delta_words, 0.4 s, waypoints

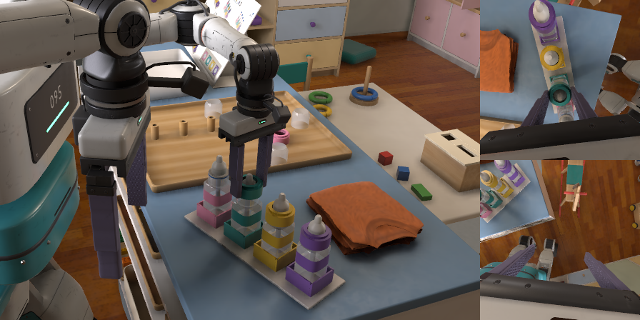R -118 437 546, 0 100 0, -6 0 -100, 128. L 49 623 933, 0 100 0, -77 0 -64, 55. Base. Camera 760, 3 52 85, 100 -5 0

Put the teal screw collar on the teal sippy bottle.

R right 0 L down 5 tipaway 0 close 10 B500500500
